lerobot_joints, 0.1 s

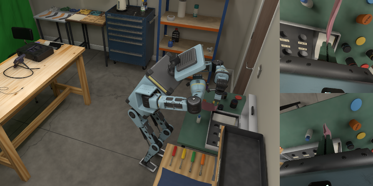R joints 130 -4 -85 109 92 -92 101, 333 102 976, 17 4 -98, -20 98 0, 2. L joints 125 34 -85 106 98 -96 85, 474 127 975, -1 0 -100, -19 98 0, 2. Torso joints 379. Base. Camera 693 -1331 2192, -42 65 -63, 84 54 0
{"right_j1.pos": 130.0, "right_j2.pos": -3.9, "right_j3.pos": -85.5, "right_j4.pos": 108.8, "right_j5.pos": 91.8, "right_j6.pos": -91.9, "right_j7.pos": 101.4, "right_grip.pos": 2, "left_j1.pos": 125.4, "left_j2.pos": 33.5, "left_j3.pos": -85.2, "left_j4.pos": 106.4, "left_j5.pos": 97.8, "left_j6.pos": -96.5, "left_j7.pos": 84.6, "left_grip.pos": 2, "t1.pos": 379.1, "forward.pos": 0.0, "left.pos": 0.0, "turn_left.pos": 0.0}

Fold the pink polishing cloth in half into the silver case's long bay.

{"right_j1.pos": 129.5, "right_j2.pos": -2.4, "right_j3.pos": -86.0, "right_j4.pos": 106.4, "right_j5.pos": 90.4, "right_j6.pos": -91.7, "right_j7.pos": 97.1, "right_grip.pos": 0, "left_j1.pos": 125.2, "left_j2.pos": 31.6, "left_j3.pos": -85.4, "left_j4.pos": 101.0, "left_j5.pos": 96.2, "left_j6.pos": -96.7, "left_j7.pos": 81.3, "left_grip.pos": 0, "t1.pos": 379.1, "forward.pos": 0.0, "left.pos": 0.1, "turn_left.pos": 0.0}
